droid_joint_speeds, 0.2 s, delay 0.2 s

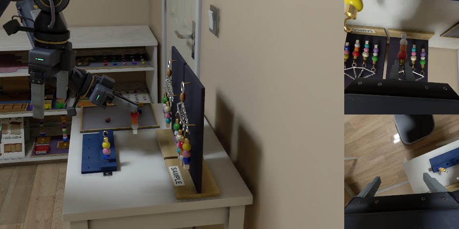R joints 1 7 -4 98 -19 80 18, 377 -312 268, -11 2 -99, 30 95 -2, 110. L joints -40 54 -5 106 -121 46 140, 564 -43 142, 87 0 -50, 0 100 0, 11. Torso joints 515. Base. Camera 486 -1196 594, 15 91 -38, 99 -16 0

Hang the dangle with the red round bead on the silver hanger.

[0.00, 0.00, 0.00, 0.00, 0.00, 0.00, 0.00, 0.00, 0.17, 0.13, -0.04, -0.40, 0.05, -0.24, -0.25, 1.00, 0.000, 0.000, 0.000, 0.00]
